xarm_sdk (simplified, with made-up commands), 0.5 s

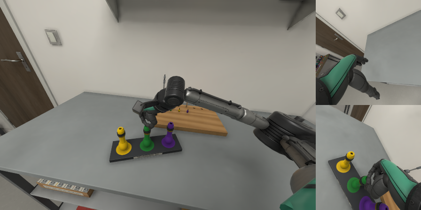R 472 -119 131, 1 1 -100, 94 34 1, 0, tips 18 41 105, 19 51 106, 7 44 66, -10 41 58, -22 41 53. L 506 330 287, 0 0 -100, -100 0 0, 96, tips 15 12 123, 21 -106 124, 4 -106 125, -13 -107 122, -28 -104 102. Base. Head -20 23. Camera 153 -32 435, 80 -32 -51, -35 -94 5
right.set_servo_cartesian([472.5, -118.5, 131.4, 179.4, -0.3, 109.7])
right.set_gripper_position(0)
right.move_thumb(17.6, 40.7, 104.7)
right.move_index(19.5, 51.2, 105.7)
right.move_middle(6.7, 44.1, 65.8)
right.move_ring(-10.2, 41.1, 58.1)
right.move_little(-21.6, 41.1, 52.7)
left.set_servo_cartesian([505.8, 329.6, 287.1, 180.0, 0.0, -90.0])
left.set_gripper_position(850)
left.move_thumb(15.1, 12.0, 123.1)
left.move_index(21.1, -105.7, 124.2)
left.move_middle(4.0, -106.2, 125.3)
left.move_ring(-12.5, -106.9, 121.5)
left.move_little(-28.1, -104.4, 102.2)
base.move(0.0, 0.0, 0.0)
head.move(-20.5, 23.0)

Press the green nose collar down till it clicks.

right.set_servo_cartesian([470.6, -120.1, 137.4, 180.7, -0.2, 109.7])
right.set_gripper_position(68)
right.move_thumb(17.6, 29.5, 106.9)
right.move_index(18.3, 62.6, 108.4)
right.move_middle(5.7, 43.1, 73.8)
right.move_ring(-10.3, 40.6, 64.8)
right.move_little(-20.6, 39.1, 58.7)
left.set_servo_cartesian([506.8, 329.2, 287.4, 180.0, 0.0, -90.0])
base.move(-0.1, 0.0, 0.0)
